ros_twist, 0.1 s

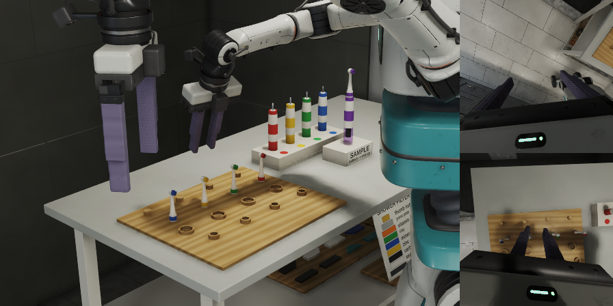R 532 -285 153, 23 -24 -94, -73 -68 0, 35. L 471 422 392, 0 0 -100, 0 -100 0, 128. Base. Camera 178 1340 769, 16 -92 -36, -99 -17 -2

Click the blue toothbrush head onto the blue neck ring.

right_twist: {linear: {x: 0.090, y: 0.213, z: -0.034}, angular: {x: -0.17, y: -0.14, z: 0.11}}
right_gripper: {position: 0.035}
left_twist: {linear: {x: 0.000, y: 0.000, z: 0.000}, angular: {x: 0.00, y: 0.00, z: 0.00}}
left_gripper: {position: 0.128}
cmd_vel: {linear: {x: 0.000, y: 0.000}, angular: {z: 0.00}}
